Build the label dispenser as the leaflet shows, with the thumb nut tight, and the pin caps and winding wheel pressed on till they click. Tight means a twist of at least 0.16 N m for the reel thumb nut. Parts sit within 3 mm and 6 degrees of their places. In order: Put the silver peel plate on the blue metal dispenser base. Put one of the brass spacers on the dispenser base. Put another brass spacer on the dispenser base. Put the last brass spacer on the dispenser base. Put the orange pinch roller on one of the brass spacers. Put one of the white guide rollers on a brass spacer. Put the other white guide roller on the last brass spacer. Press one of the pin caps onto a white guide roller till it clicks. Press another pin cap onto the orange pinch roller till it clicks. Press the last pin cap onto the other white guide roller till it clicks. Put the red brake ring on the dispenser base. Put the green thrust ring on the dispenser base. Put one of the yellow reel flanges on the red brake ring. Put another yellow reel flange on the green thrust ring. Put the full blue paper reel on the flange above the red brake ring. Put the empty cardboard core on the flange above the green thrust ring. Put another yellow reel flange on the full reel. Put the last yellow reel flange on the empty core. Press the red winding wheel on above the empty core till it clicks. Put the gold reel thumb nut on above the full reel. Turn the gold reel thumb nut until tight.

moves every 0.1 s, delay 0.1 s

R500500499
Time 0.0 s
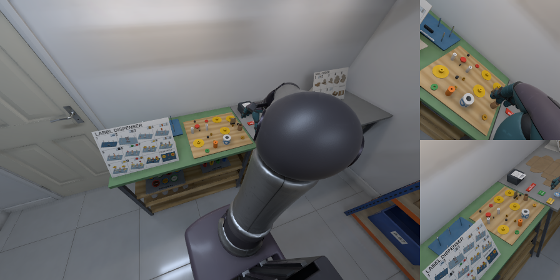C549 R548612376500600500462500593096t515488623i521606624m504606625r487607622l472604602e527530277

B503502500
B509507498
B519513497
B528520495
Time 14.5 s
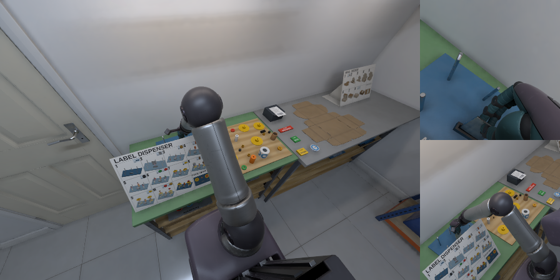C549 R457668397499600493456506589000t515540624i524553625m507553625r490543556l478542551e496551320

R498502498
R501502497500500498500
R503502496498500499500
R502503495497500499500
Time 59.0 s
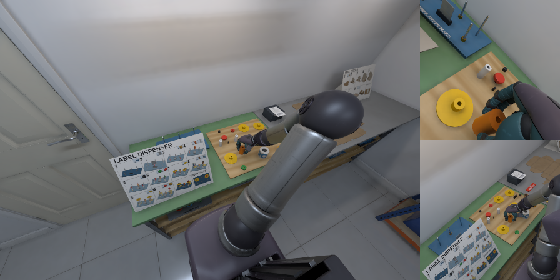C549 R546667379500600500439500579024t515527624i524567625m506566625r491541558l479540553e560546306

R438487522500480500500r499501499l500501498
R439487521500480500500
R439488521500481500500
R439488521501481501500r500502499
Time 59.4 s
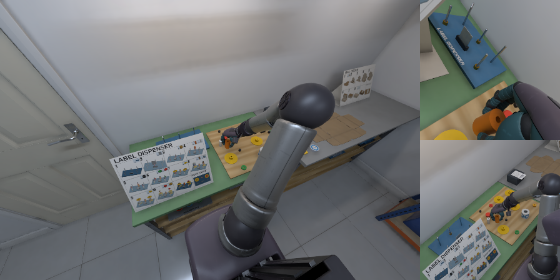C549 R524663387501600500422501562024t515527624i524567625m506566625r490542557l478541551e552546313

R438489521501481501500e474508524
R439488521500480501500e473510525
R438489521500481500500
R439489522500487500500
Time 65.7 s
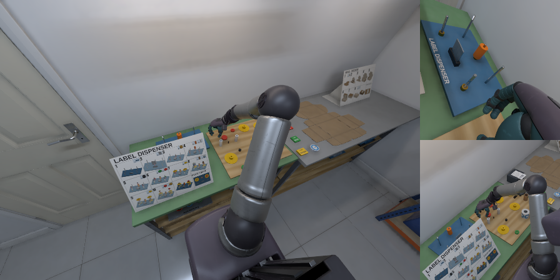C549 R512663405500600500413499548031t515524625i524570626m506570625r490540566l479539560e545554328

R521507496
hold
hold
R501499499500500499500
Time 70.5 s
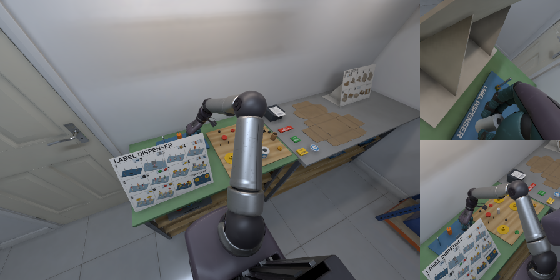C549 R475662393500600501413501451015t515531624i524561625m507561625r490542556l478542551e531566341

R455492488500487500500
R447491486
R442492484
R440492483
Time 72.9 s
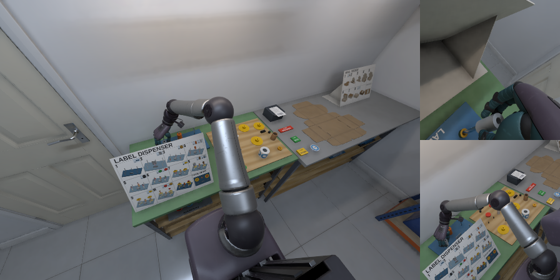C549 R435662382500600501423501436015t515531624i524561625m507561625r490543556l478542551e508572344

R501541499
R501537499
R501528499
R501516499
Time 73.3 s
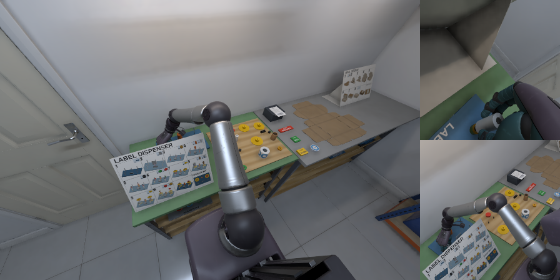C549 R435676382500600501423501436015t516531624i524561625m506561625r490543556l478542551e507579347

R501507499
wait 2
Rt500504499i500499500m500497499
Rt500499500i500501500m500499500
Rt500498500i500502500m500502500
Rt500496500i500504500m500504500
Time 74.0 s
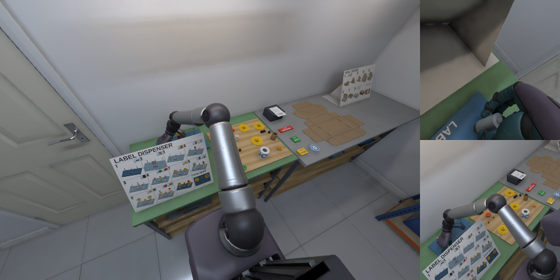C549 R435678382500600502423501436016t516530624i524561625m506561625r490543556l478542551e507581348

hold
Rt500499500i500504500m500504500r500500501l500500501
Rr500499502l500499504
Rr500498506l500499503
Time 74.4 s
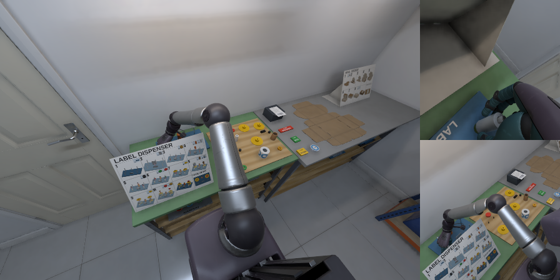C549 R435679382500600501423501436023t515527624i524565625m506565625r490543556l478542551e507581348

R501491500t500496500i500504500m500504500r500499504l501498505e497495497
R501477500l501500503
R502464500r500498503l500501503
R505458500r500498504l500500502
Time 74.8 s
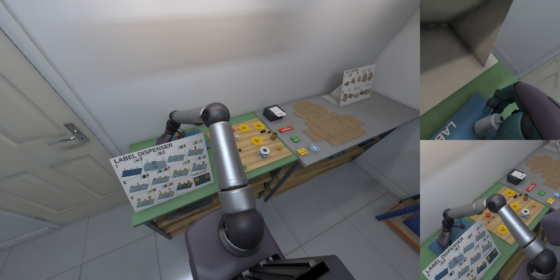C549 R435676382500600501423501436030t515524624i524569625m506569625r490541561l478540556e506579347

R517462503
R534472509r500500502
R550483514r500501501l501500501
R559490517
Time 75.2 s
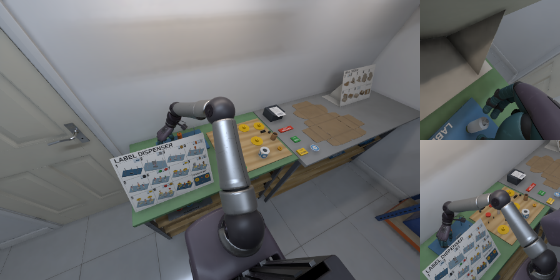C549 R440663383500600502423501436032t515523624i524570625m506570625r490539565l478540558e511572344

R563494517l501500501
R564497518l500499501
R564499517500500500500
R564500517
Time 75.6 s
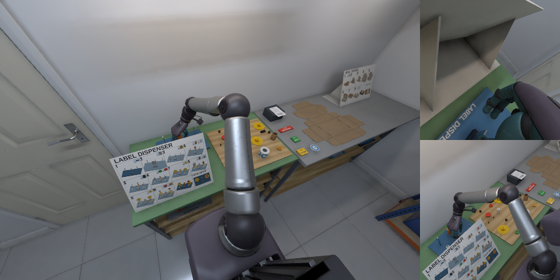C549 R461661390500600502423501436032t515523624i524570625m506570625r490540566l479540559e522569343

R558500516500504500500
R548500513500511500500
R539500510500518500500
R535499509500521500500
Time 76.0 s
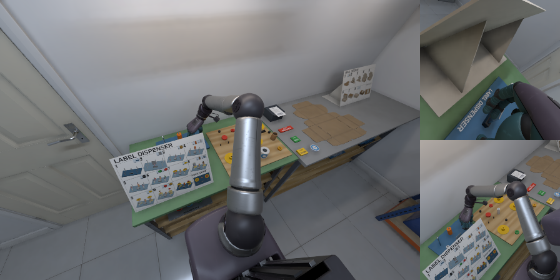C549 R481661396499600502420500440032t515523624i524570625m506570625r490540566l478539560e533569343

R534499509500522500500
R534500509500522500500
R533501509500522500500e514491490
R534501509500523500500
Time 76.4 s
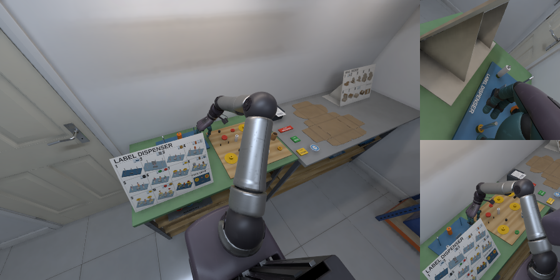C549 R493661399500600501407500463032t515523624i524570625m506570625r490540566l478539560e540565339

R533500509500523500500
R534500509500522500500
R533500509500522500500
R533501508500522500500
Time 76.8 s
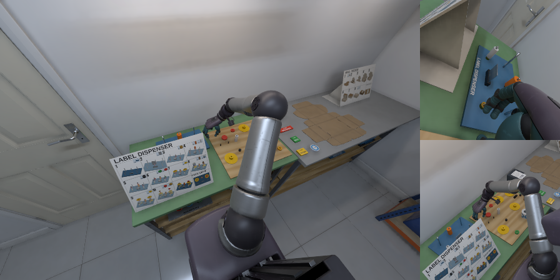C549 R505661403500600501401500490032t515523624i524570625m506570625r490540566l478539560e545562336

R533501508500522500500
R533500508500522500500
R533501509500522500500
R533501509500522500500
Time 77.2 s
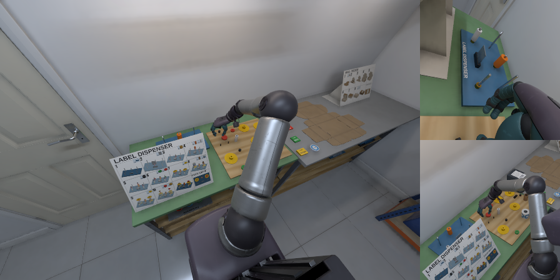C549 R516662406500600501401500517032t515523624i524570625m506570625r490540566l478539560e550560332

R533501508500522500500
R533500508500522500500
R534500509500522500500
R533501509500522500500
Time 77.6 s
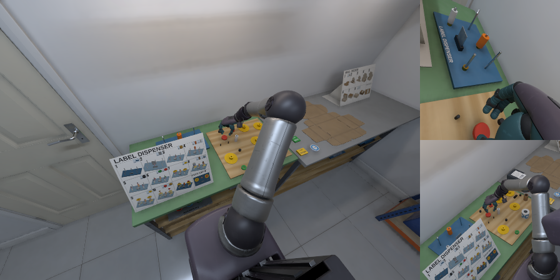C549 R528662410500600500410500543032t515523624i524570625m506570625r490540566l478539560e553559330

R533502508500522500500
R532503508500522500500
R529504507501520500500
R524505506501516500500
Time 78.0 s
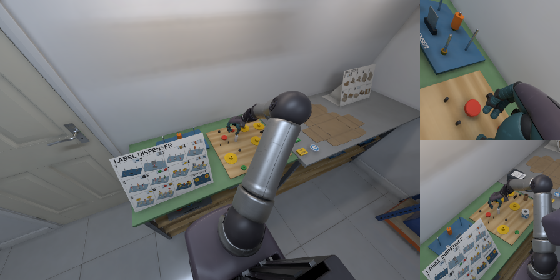C549 R540663413500600500424500565032t515523624i524570625m506570625r490540566l478539560e555558328

R517505504500511500500
R509503502500506500500
hold
hold
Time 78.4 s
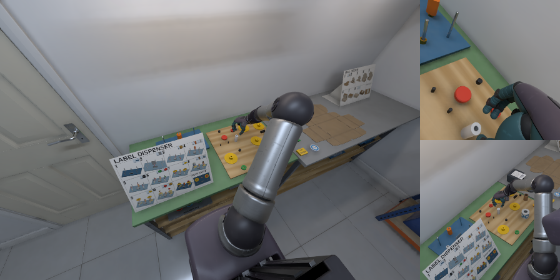C549 R546665415499600500435500576032t515523624i524570625m506570625r490540566l478539560e556559328

hold
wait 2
R498499498
hold
hold
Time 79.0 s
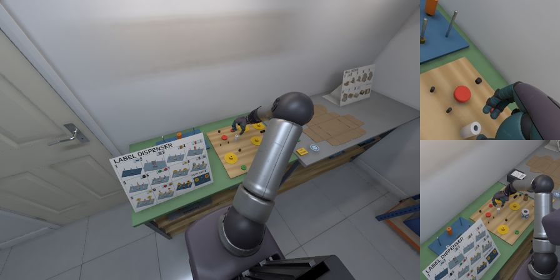C549 R546665415500600500436500577032t515523624i524570625m506570625r490540566l478539560e556559328

R499499499
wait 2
R500512499
R500525499
R500536499
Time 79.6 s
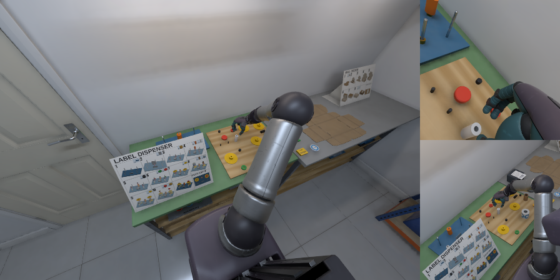C549 R546666415500600500436500577032t515523624i524570625m506570625r490540566l478539560e556559328

R500538499t500503500i500497500m500497500
R500533499i499498500m500498500l501500499
R500525499i500498500m500498500l501500500e504515510
R500513499t500503499i499498499m500498499e500508506
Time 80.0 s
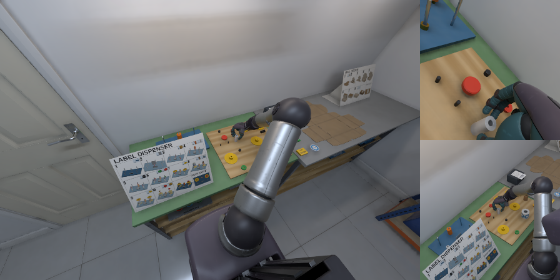C549 R546679415500600500436500577028t516525624i524568625m506568625r490540566l479539560e560567332

Rt499499500i500499500m501500500e499503503
R500500499t500503500i500498500m500498500l500500499
Rt500502501i500497501m500496501l499500500
Rt500509501i500496500m500495500l500500501
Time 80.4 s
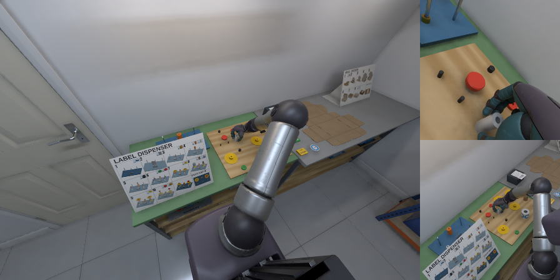C549 R546682415500600500436500577025t515527624i524567625m506567625r490540566l479539560e561569334

Rt500503501i500495500m500495500l500500501
Rt500505500i500494500m500495500l501500500
Rt500503499i500498500m500497499
Rt500509497i499497499m500496498r500500498l500500498
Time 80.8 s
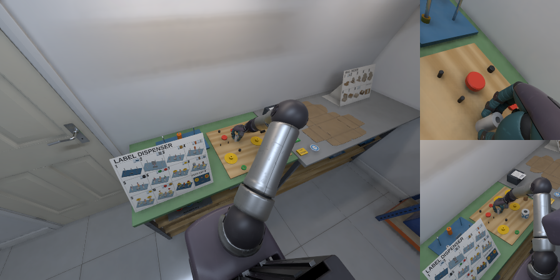C549 R546682415500600500436500577016t515531625i524562626m506562626r490540566l479539560e561569334

Rt501514495i499496498m500494497r500500497l501500497
Ri499495498r500500497
Rt501514496i499493498m500492497r500500497l501501497
Rt501513496r500500497
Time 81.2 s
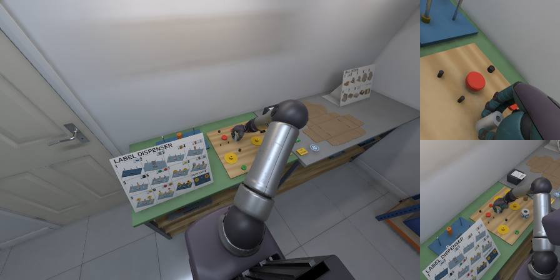C549 R546682415500600500436500577014t516533624i524562625m506562626r490540563l479539557e561569334

R499497499r500500497l500500498
R499485499r500500497l500500498
R497471498500499499500
R486463496500495499500r500501497l500501498
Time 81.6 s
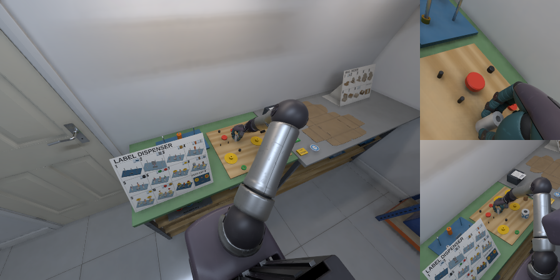C549 R546681415500600500436500577014t516532624i524562626m507562626r490540560l479540554e560568333

R472464494500489500500
R456471492500483500500
R447477490500480500500r500501499l500501498
R442482489500478500500
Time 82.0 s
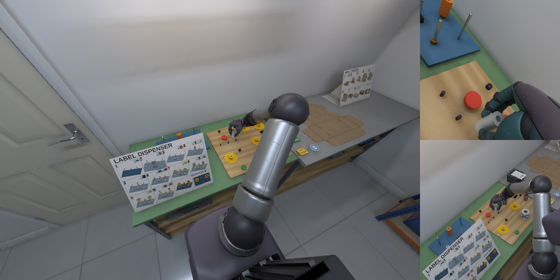C549 R538669414500600500428500569014t516532624i524562626m507562626r490541557l478541552e555561330

R441483489500477500500
R440485489500477500500r499501499
R440485489500477500500
R441486489500477500500
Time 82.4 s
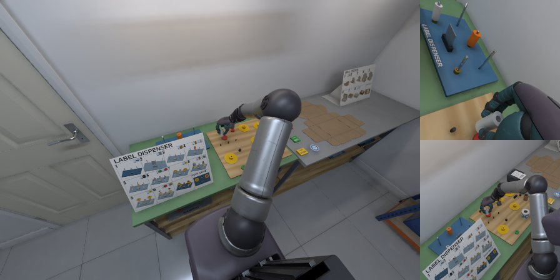C549 R518663410500600500412500547014t516532624i524562626m507562626r490542556l478541551e548558330

R441487489499477500500
R441489488499477500500
R443492489500478500500
R452497490500481501500
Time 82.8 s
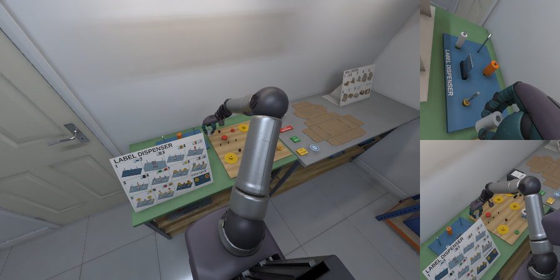C549 R497659407501600500402501520014t516532624i524562626m507562626r490542556l478542551e541558333

R464502492500486501500
R479503495500491501500
hold
R498500499
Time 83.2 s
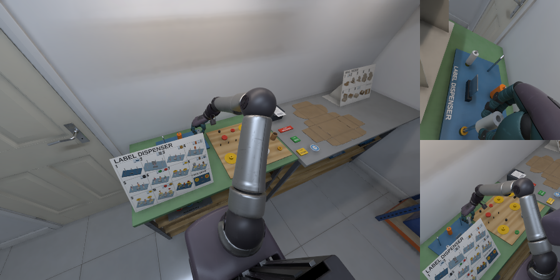C549 R483659404500600500400500501014t516532624i524562626m507562626r490542556l478542551e536561336

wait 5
R501499499
hold
hold
R501513500500500501500e499507506
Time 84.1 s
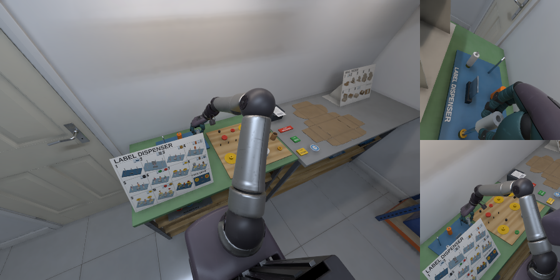C549 R482659404500600500400500500014t516532624i524562626m507562626r490542556l478542551e536561337

R501527500500500502500e502515512
R501540500e503522516
R501542499500500502500e504525517
R501537499
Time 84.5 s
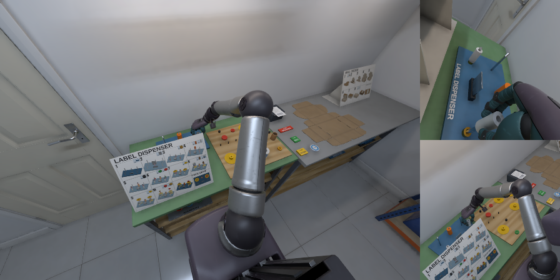C549 R482667404498600500400498500014t516532624i524562626m507562626r490542556l478542551e536565340

R501529499
R500517499
hold
hold
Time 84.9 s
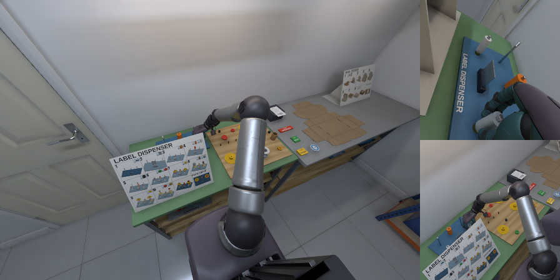C549 R482678404497600500400497500014t516532624i524562626m507562626r490542556l478542551e537572344

hold
Rt501506498i500497499m500496498
Rt501500500i500501500m500499500
Rt500498500i500502500m500502500
Rt500496500i500504500m500505500
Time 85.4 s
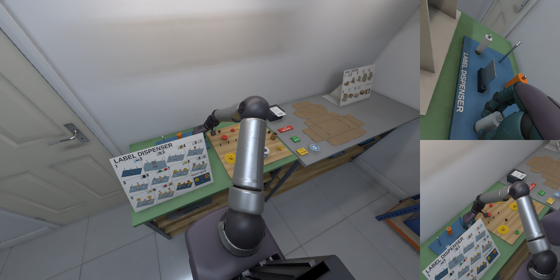C549 R482678404497600500400497500015t516531624i524562625m507562625r490542556l478542551e537572344

Ri500504500
Rm500504500
Rt499499500m500501500r500498503l500499501
Rr500498506l501498505
